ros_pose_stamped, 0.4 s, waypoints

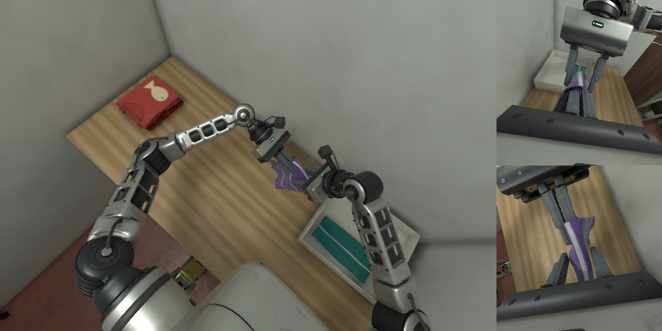R 506 28 1030, 6 51 -86, 99 -13 -1, 41. L 508 65 1047, 0 -93 -36, -100 0 0, 3. Base. Camera 224 61 1653, 31 16 -94, 63 -77 8
right_pose: {position: {x: 0.5065, y: 0.0283, z: 1.0299}, orientation: {x: -0.725, y: -0.636, z: -0.197, w: 0.177}}
right_gripper: {position: 0.0414}
left_pose: {position: {x: 0.5083, y: 0.0647, z: 1.0468}, orientation: {x: 0.582, y: -0.584, z: 0.400, w: 0.400}}
left_gripper: {position: 0.0030}
base: {forward: 0.0000, left: 0.0000, turn_left: 0.000}

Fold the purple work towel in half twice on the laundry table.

right_pose: {position: {x: 0.5079, y: 0.0288, z: 1.0299}, orientation: {x: -0.725, y: -0.636, z: -0.197, w: 0.177}}
right_gripper: {position: 0.0304}
left_pose: {position: {x: 0.5083, y: 0.0646, z: 1.0469}, orientation: {x: 0.582, y: -0.584, z: 0.400, w: 0.400}}
left_gripper: {position: 0.0049}
